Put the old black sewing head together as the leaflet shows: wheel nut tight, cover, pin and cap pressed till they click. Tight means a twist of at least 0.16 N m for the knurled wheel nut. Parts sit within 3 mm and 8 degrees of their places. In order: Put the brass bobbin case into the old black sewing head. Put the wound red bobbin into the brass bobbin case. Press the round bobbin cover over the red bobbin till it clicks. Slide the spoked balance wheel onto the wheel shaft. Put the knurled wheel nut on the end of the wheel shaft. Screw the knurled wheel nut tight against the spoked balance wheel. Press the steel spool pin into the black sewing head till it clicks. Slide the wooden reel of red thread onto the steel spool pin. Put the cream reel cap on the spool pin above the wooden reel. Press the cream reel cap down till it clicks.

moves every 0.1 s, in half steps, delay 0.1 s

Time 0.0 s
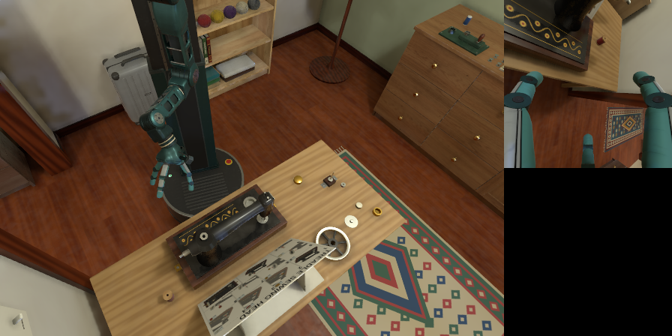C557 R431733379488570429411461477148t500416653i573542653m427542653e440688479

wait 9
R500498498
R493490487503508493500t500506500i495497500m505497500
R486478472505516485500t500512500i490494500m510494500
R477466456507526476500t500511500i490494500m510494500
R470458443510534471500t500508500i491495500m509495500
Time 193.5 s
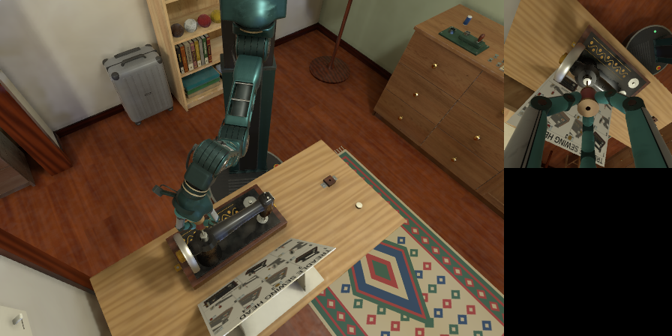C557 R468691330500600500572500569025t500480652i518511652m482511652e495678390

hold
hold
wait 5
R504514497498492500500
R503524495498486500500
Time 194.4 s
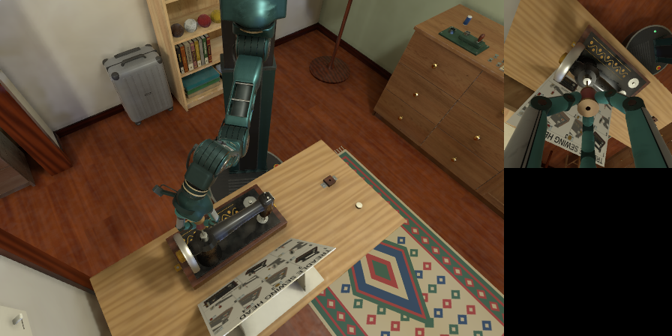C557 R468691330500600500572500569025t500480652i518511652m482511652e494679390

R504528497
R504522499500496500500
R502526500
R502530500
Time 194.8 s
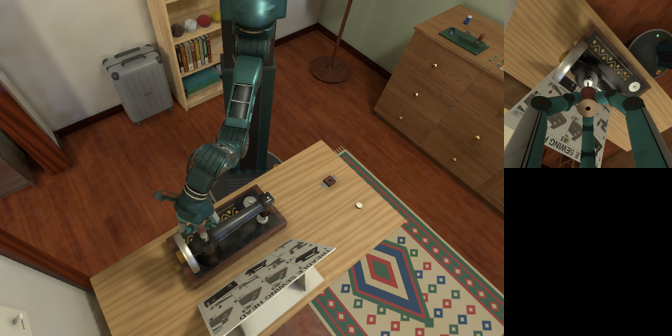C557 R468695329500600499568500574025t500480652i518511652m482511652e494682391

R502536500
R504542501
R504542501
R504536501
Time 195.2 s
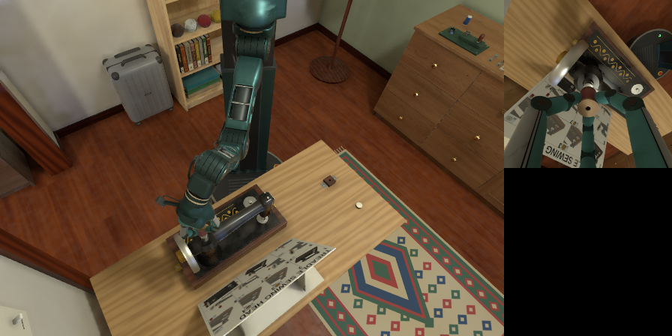C557 R468703329500600499568500574025t500480652i518511652m482511652e495687394

R502528500
R502520500
R502512502
hold
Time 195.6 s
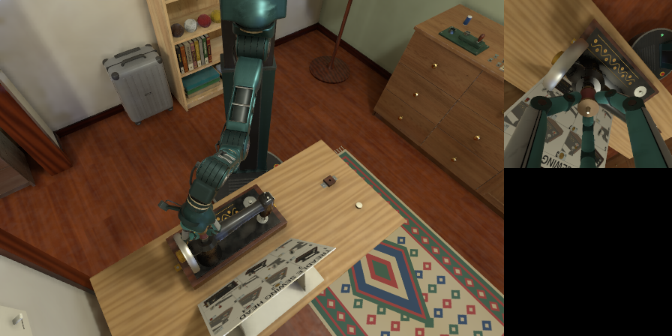C557 R468708329500600499568500574025t500480652i518511652m482511652e495690395

hold
Rt500508497i491494496m509494496
Rt500501500i499500500m501500500
Rt500499500i501500500m499500500
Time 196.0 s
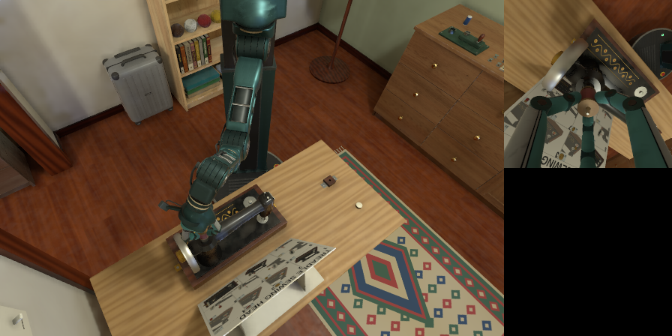C557 R468708329500600499568501574028t500478652i519511652m481511652e495690395

R502500500t500499500i501501500m499501500
R502484500t500498499i501501499m499501499
R504464499t500498500i502501500m498501500
R517450503496496501500t500494500i505503500m495503500
R534450505493492504500t500494500
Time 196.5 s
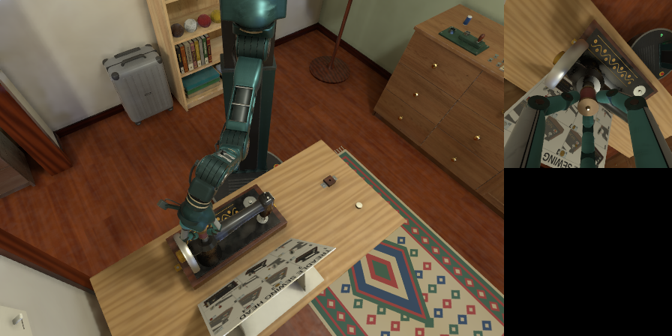C557 R468703329500600499567500574032t500476652i521512652m479512652e495687393

R566470511485486505500i504502500m496502500
R593498516476480505500t500498500
R610520520470476504500
R611526522468476504500
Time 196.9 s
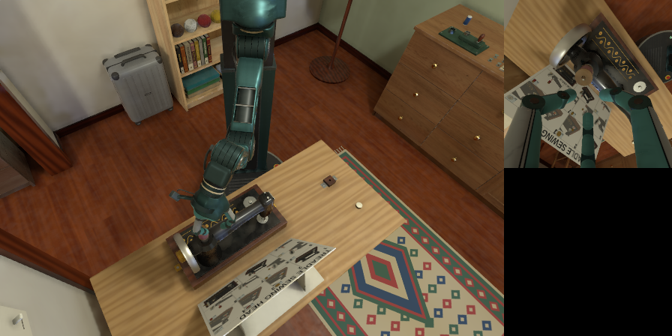C557 R483698331498599485558513580043t500470652i526515652m474515652e504697398

R609532525470476504500
R605536525472476504500
R605538525476474501500
R605540525482474500500
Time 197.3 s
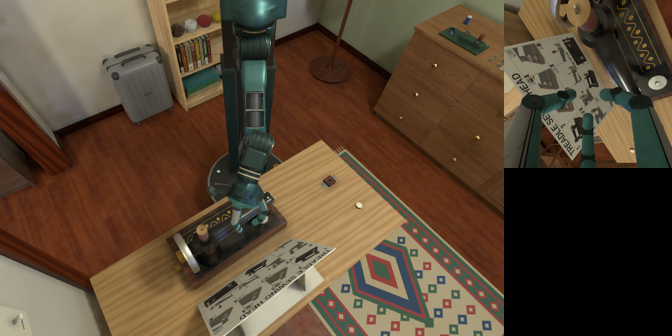C557 R505704336500593464543533584043t500470652i526515652m474515652e515712411

R603542526488474500500
R601544526492474500500
R600544529496474501500
R600546530500474500500
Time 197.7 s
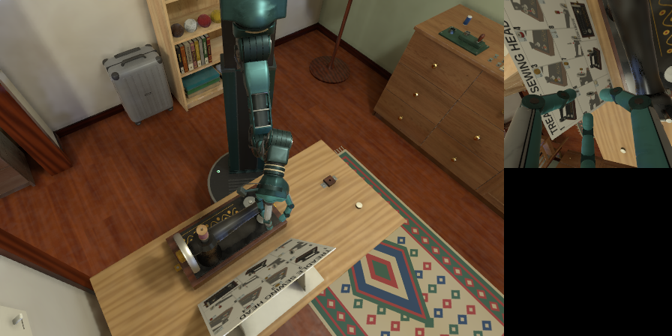C557 R526712341507590456527541587043t500470652i526515652m474515652e522721423

R598546531500472502500
R598548531500472502500
R596550531500474502500
R597552533500474500500
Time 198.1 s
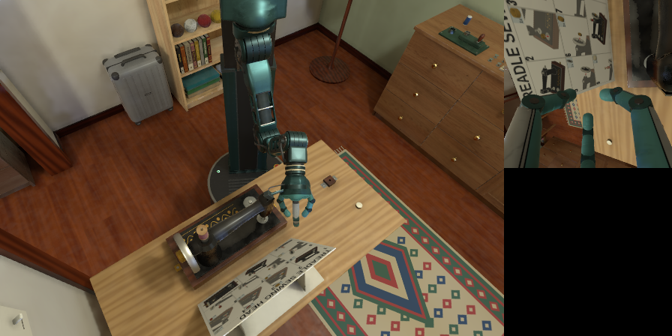C557 R546721348514590458509541591043t500470652i526515652m474515652e526725432

R595552536500474500500
R593552536500474500500
R591554536500474502500
R592556538503476504500
